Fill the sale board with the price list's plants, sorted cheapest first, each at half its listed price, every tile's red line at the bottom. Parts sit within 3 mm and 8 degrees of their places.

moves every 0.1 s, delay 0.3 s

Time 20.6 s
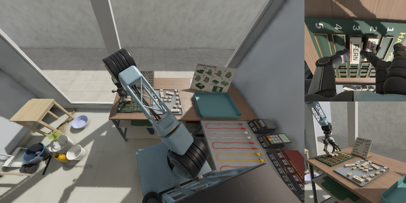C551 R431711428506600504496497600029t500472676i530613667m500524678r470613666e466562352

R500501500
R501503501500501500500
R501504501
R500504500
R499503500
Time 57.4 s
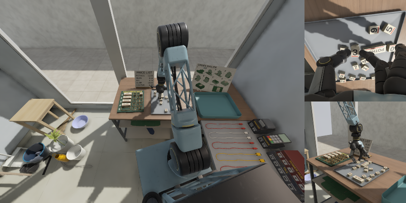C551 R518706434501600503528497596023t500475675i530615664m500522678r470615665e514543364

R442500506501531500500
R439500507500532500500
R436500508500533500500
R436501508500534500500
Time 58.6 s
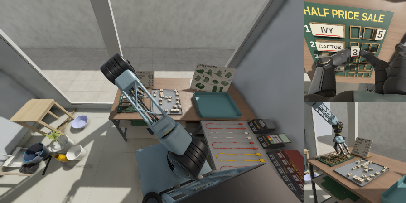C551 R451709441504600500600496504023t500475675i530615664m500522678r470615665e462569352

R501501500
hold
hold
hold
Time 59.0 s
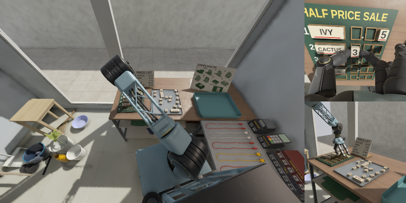C551 R451711441504600500600496503023t500475675i530615664m500522678r470615665e462569352

R501501500
R501503501
R501504501
R500504500
R500504499
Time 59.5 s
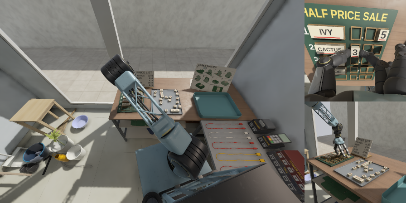C551 R451711441503600500600496503023t500475675i530615664m500522678r470615665e462569353

R500503500m500498500r500503498
Rt500501500m500499500r500501499
Rt500499500m500500499r500499500
Rm500500499r500499501
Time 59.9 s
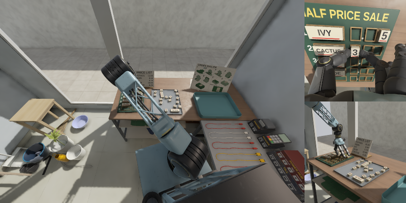C551 R451713442504600500600496503023t500475675i530615664m500522678r470615665e462571353

Rt500498500m500501500r500497502
Rm500501500
Rt500498500m500501500r500499500
hold
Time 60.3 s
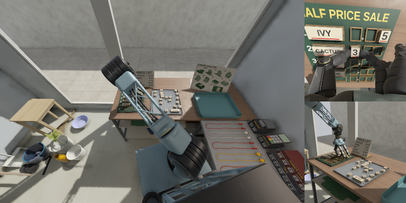C551 R451714442503600500600496503025t500475676i530615664m500523678r470616664e462571353

Rt500498500r500507495
hold
hold
R500496500
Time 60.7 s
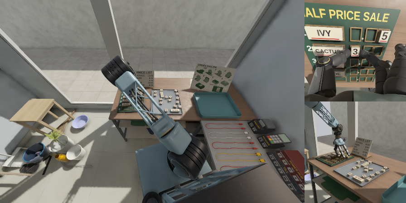C551 R451714442504600500600496503026t500474675i530615664m500524678r470609669e462571353

R501492500t500496501m500502500
R502487500t500493500i500503498m500506500r500505496
R506485501t500495500i500506496m500506500r500507494
R517486506t500497500i500507495r500506495
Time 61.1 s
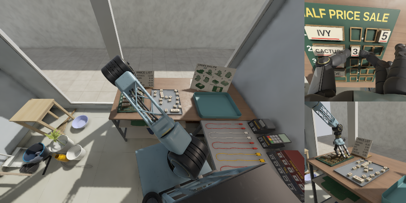C551 R451713442503600500600497503027t500473675i530615664m500524678r470614666e462570353

R530490512i500505496r500508493
R543495517i500503497r500509492
R552498519
R557499521i500502498r500505496e524500520
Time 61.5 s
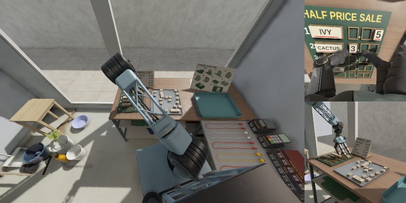C551 R456707443503600500600496503038t500468675i530622659m500529678r470617664e466566354

R558500521i500504496r500505496e526501521
R557500521500501500500e529502522
R558499521r500501499
R558500521r500501499
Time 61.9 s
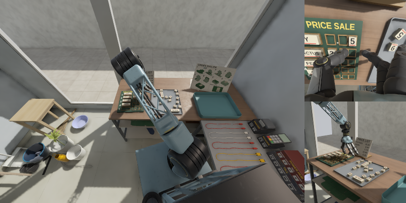C551 R479706452503600500600497503039t500468675i530621660m500530678r470623659e477565362

R557500521i500505496r500502498
R557500521
R555500520i500502498
R547503516
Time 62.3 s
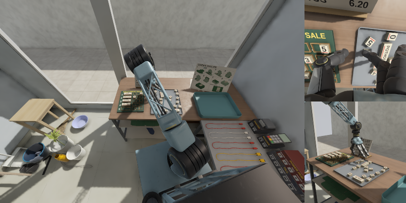C551 R501706460503600500600497503039t500468675i530622660m500530678r470623659e487565370

R535506513500501500500
R520508508
R508508503
R502507500
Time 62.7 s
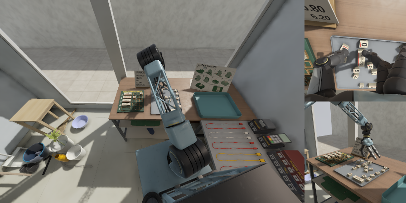C551 R526707469503600500600497502039t500468675i530625657m500530678r470623659e503570379

R500505500
hold
hold
hold
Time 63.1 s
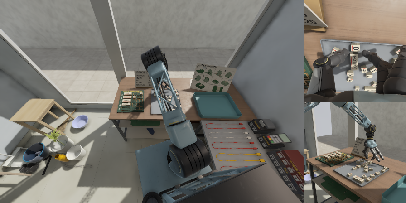C551 R530710470503600500600497502039t500468675i530625657m500530678r470623659e505572381

hold
R501504500
R501508500
R501511500
R501512500t500501500m500499500r500502498
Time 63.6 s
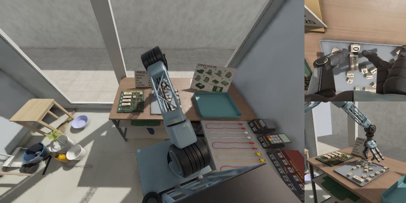C551 R530710470503600500600497502039t500468675i530625657m500530678r470623659e505572381

R500511500m500498500
R500507501i500496504m500497499r500499500
R500503501t500502500i500500499m500498500r500502498
Ri500499501m500497500r500502498
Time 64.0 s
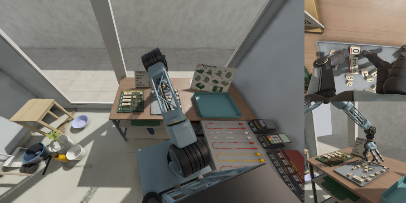C551 R530715470503600500600497502038t500468675i530625657m500530678r470623659e505575383

Rt500500501i500502498m500500501r500505495
Rt500503500m500497500
Rt500504500m500496500
Rt500505500
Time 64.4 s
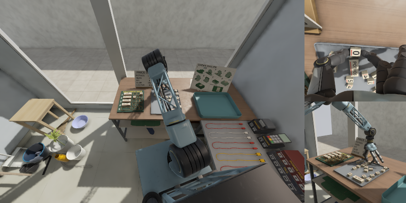C551 R530717471503600500600497502034t500469676i530624658m500527678r470620661e505576383

Rt500501500r500505496
Rt500501500i500496504m500497499r500503498
Rt500502500i500494505m500495499r500501499
Rt500503499i500493505r500499501
Ri500497503m500496499r500498502
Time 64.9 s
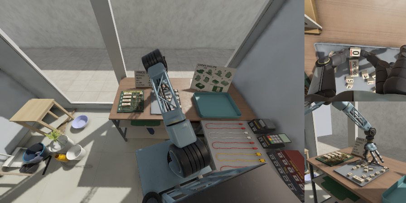C551 R530717471503600500600497502029t500472676i530624657m500525678r470620661e505576383

Ri500497503r500497502
hold
R500499499i500499501
R500494499i500502498r500497502
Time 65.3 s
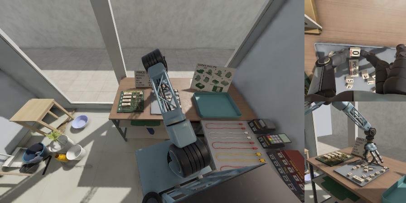C551 R530717471503600500600497502028t500472676i530619662m500524678r470620661e505576383

R500488500500499500500
R499481500
R496478498500497500500
R487480494500490500500
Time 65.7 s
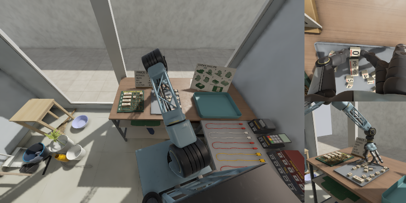C551 R530715470503600500600497502028t500472676i530617664m500524678r470616664e505574382

R478485489500483500500e489483488
R468492484500476499500e486483486
R460498481500471499500e488484486
R457500479499468500500e490485486
